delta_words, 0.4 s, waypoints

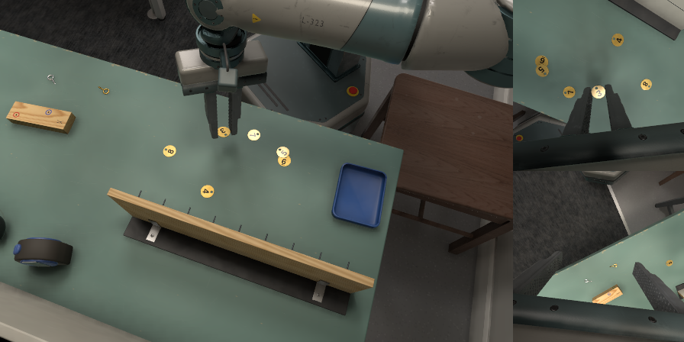R -287 399 548, 0 100 0, 58 0 -82, 128. L -57 567 323, -6 98 -17, -96 -11 -27, 24. Camera 620, 1 92 39, 100 -1 0

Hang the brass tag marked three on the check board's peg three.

R right 0 L right 73 up 32 near 70 tipnear 22 cw 17 close 2
